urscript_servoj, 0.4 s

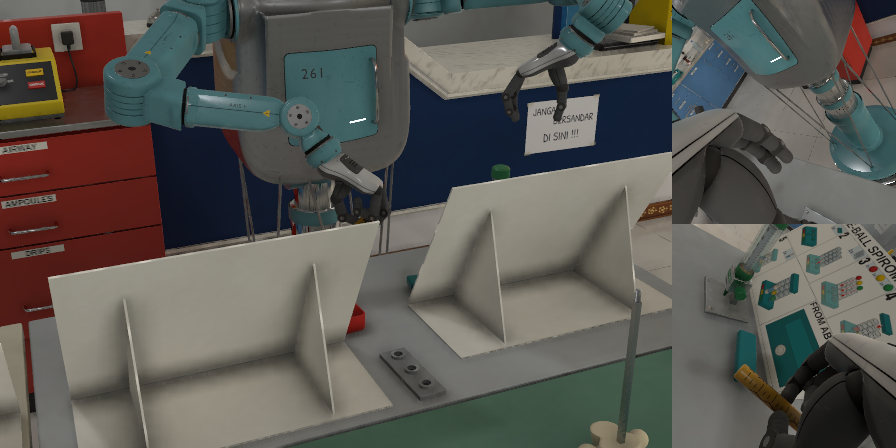R joints 76 41 -93 112 50 -48 34, 455 -77 120, 0 0 -100, 67 74 0, 2, tips 18 33 107, 18 58 108, 6 44 65. L joints 108 59 -105 89 133 -90 -97, 419 294 271, 0 0 -100, 57 82 0, 60, tips 15 -9 124, 23 -85 126, 6 -84 125. Torso joints 333. Base. Camera 1703 -603 684, -86 33 -38, 37 93 -3
servoj([1.3330, 0.7215, -1.6202, 1.9575, 0.8779, -0.8449, 0.5941]) # right
rq_move(249) # right
set_thumb([0.018, 0.033, 0.107]) # right
set_index([0.018, 0.058, 0.108]) # right
set_middle([0.006, 0.044, 0.065]) # right
servoj([1.8906, 1.0216, -1.8280, 1.5597, 2.3240, -1.5724, -1.6852]) # left
rq_move(94) # left
set_thumb([0.015, -0.009, 0.124]) # left
set_index([0.023, -0.085, 0.126]) # left
set_middle([0.006, -0.084, 0.125]) # left
set_torso([0.333])
set_base([0.000, 0.000, 0.0000])

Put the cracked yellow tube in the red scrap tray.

servoj([1.3601, 0.8697, -1.6106, 1.9312, 1.0118, -0.7756, 0.4432]) # right
rq_move(254) # right
set_thumb([0.018, 0.035, 0.105]) # right
set_index([0.019, 0.054, 0.106]) # right
rq_move(95) # left
set_thumb([0.016, -0.009, 0.124]) # left
set_index([0.024, -0.085, 0.126]) # left
set_middle([0.006, -0.085, 0.126]) # left
